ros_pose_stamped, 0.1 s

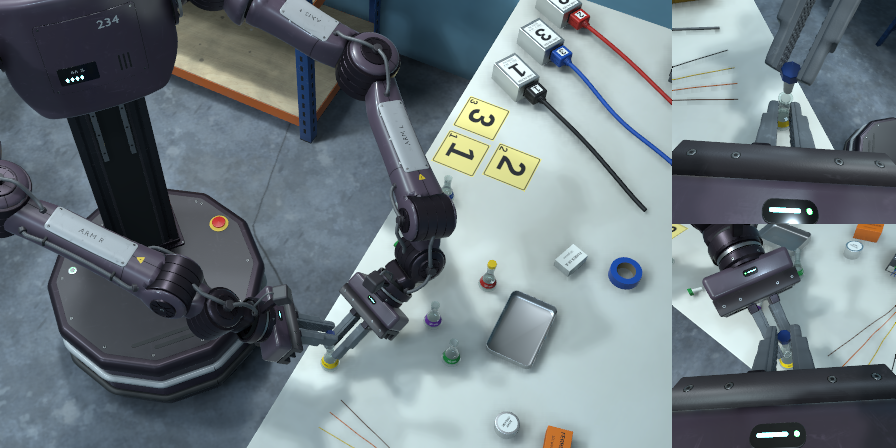R 634 211 106, 15 80 -59, 98 -17 2, 14. L 633 226 44, 22 -79 -57, -96 -26 0, 12. Camera 1343 -44 1527, -52 20 -83, 37 93 -1
right_pose: {position: {x: 0.6336, y: 0.2114, z: 0.1060}, orientation: {x: -0.679, y: -0.576, z: -0.354, w: 0.287}}
right_gripper: {position: 0.0139}
left_pose: {position: {x: 0.6327, y: 0.2262, z: 0.0442}, orientation: {x: 0.705, y: -0.537, z: 0.368, w: 0.281}}
left_gripper: {position: 0.0117}

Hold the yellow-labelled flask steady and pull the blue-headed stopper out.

right_pose: {position: {x: 0.6341, y: 0.2113, z: 0.1061}, orientation: {x: -0.679, y: -0.576, z: -0.354, w: 0.287}}
right_gripper: {position: 0.0000}
left_pose: {position: {x: 0.6329, y: 0.2262, z: 0.0435}, orientation: {x: 0.705, y: -0.537, z: 0.368, w: 0.281}}
left_gripper: {position: 0.0000}
